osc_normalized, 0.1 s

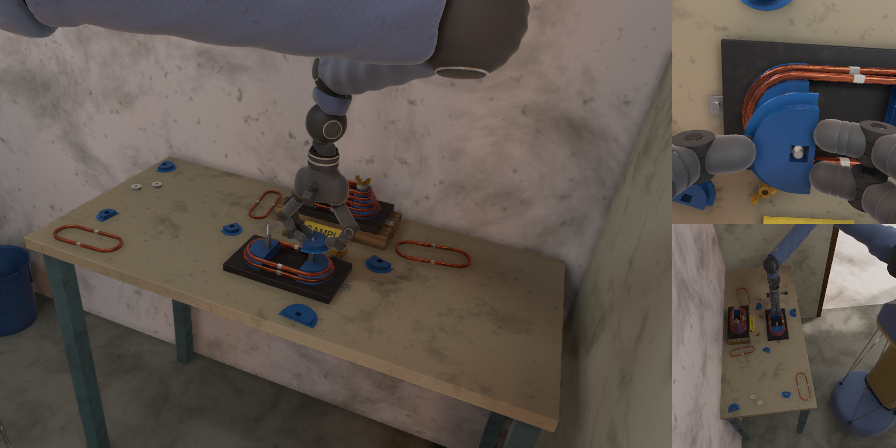R 511 -652 92, 0 0 -100, 32 95 0, 36, tips 0 -30 158, 15 28 159, -15 28 160. Base. Camera -435 -689 702, 86 0 -51, 5 -99 9

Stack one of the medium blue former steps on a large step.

[0.002, 0.003, -0.041, 0.000, 0.000, 0.000, 0.73, 0.000, 0.000, 0.000, 0.000, 0.000, 0.000, 0.000, 0.000, 0.000, 0.000, 0.000, 0.000]
